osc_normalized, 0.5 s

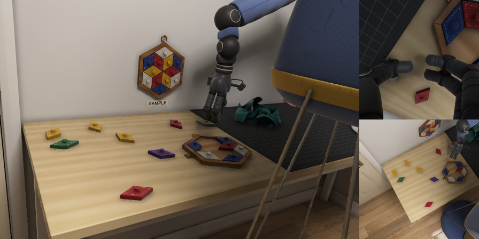R 540 -265 858, 2 1 -100, -32 95 0, 20, tips 0 -22 159, 15 20 160, -15 20 160. Base. Camera -49 601 1216, 62 -71 -34, -72 -69 12

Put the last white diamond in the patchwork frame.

[0.443, -0.265, -0.088, -0.015, 0.020, 0.461, 0.74, 0.000, 0.000, 0.000, 0.000, 0.000, 0.000, 0.000, 0.000, 0.000, 0.000, 0.000, 0.000]
